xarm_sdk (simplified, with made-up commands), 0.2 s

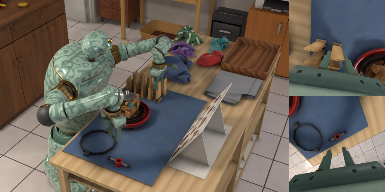R 536 -371 191, 0 1 -100, 95 -30 0, 34. L 481 186 114, 0 1 -100, -1 -100 -1, 36. Base. Camera 1235 -1454 1297, -37 73 -57, 89 46 1
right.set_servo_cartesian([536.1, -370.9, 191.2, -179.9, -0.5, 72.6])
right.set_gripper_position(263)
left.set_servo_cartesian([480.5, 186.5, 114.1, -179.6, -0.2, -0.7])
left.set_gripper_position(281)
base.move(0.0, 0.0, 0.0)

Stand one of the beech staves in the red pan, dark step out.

right.set_servo_cartesian([536.3, -371.0, 190.9, -179.9, -0.5, 72.6])
left.set_servo_cartesian([479.5, 177.4, 131.5, -179.6, -0.1, -8.2])
left.set_gripper_position(202)
base.move(0.2, 0.0, 0.0)
